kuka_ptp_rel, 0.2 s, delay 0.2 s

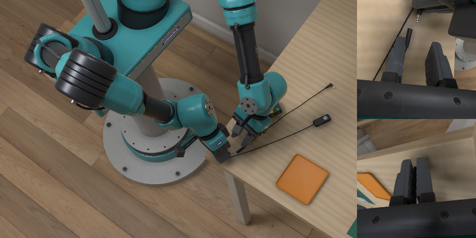R joints -6 45 132 -128 35 52, 574 -121 33, 44 -10 -89, -87 20 -45, 6. L joints -19 54 94 26 36 -99, 591 -44 52, -12 -55 -83, -99 14 5, 29. Camera 1075 -493 1539, -40 23 -89, 75 64 -17

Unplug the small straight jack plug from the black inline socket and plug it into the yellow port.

R: PTP_REL {A1 -0.59, A2 -0.81, A3 -0.25, A4 1.88, A5 -0.62, A6 -1.56}
R: GRIP(0.0)
L: PTP_REL {A1 -0.91, A2 -2.45, A3 6.35, A4 -9.02, A5 -5.26, A6 19.99}
L: GRIP(38.2)
